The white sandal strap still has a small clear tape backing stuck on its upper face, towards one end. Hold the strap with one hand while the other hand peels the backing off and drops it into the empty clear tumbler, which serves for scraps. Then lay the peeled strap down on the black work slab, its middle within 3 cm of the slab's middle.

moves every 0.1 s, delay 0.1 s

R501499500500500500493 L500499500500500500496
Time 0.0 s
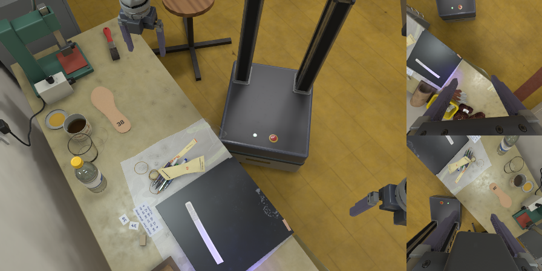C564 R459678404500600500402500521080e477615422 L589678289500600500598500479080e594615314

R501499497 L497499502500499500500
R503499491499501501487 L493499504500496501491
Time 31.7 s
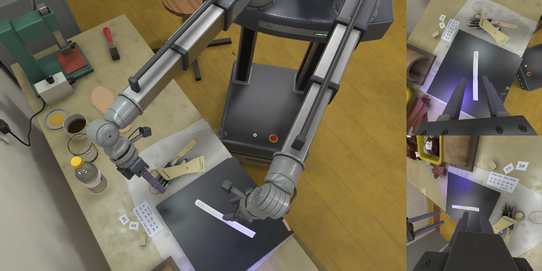C564 R466728321546584470440554559028e452675360 L515734307469594515543500590038e546675320

hold
hold
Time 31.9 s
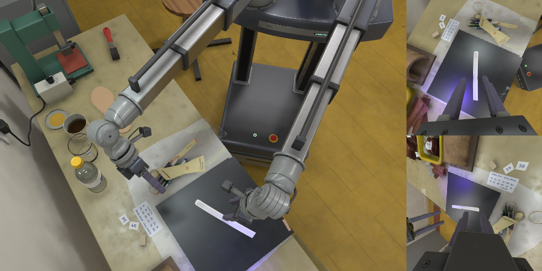C564 R466728321546584470440554559028e452675360 L515734307469594515543500590038e546675320

hold
hold
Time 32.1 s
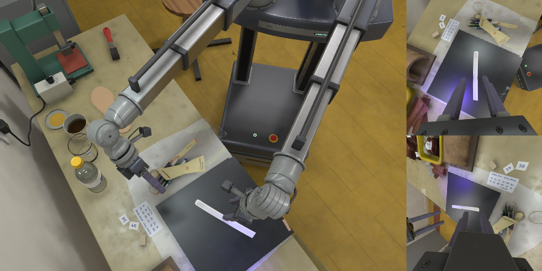C564 R466728321546584470440554559028e452675360 L515734307469594515543500590038e546675320

done
